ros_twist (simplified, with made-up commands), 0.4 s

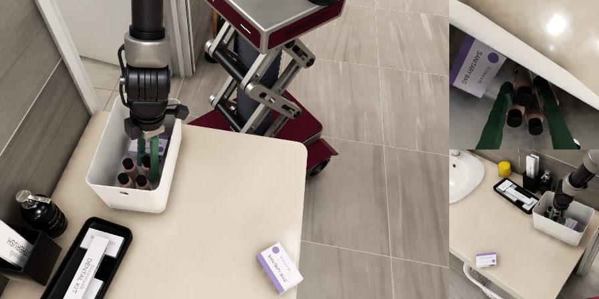R 546 255 59, 19 1 -98, -6 100 0, 36. Camera 644 715 794, -31 -45 -83, -83 56 0

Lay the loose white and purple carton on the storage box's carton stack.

twist: {linear: {x: -0.013, y: 0.001, z: 0.111}, angular: {x: 0.00, y: 0.00, z: 0.00}}
gripper: {position: 0.036}
